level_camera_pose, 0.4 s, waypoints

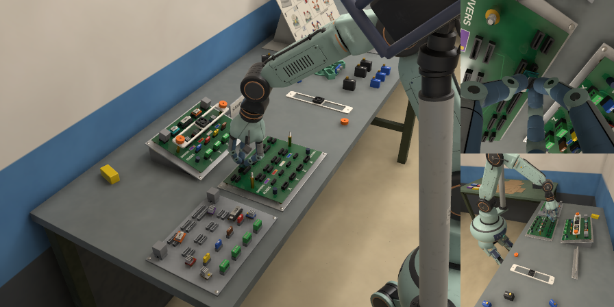R -14 766 1037, -21 97 13, -81 -25 54, 5, tips 0 -20 146, 6 1 148, -6 1 148. Base. Camera 820, -3 59 81, 100 6 0
R496691509479597513419475554005t500500500i500500500m500500500 B500500500

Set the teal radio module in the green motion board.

R497692509461589524425455548003t500504499i489496495m511496494
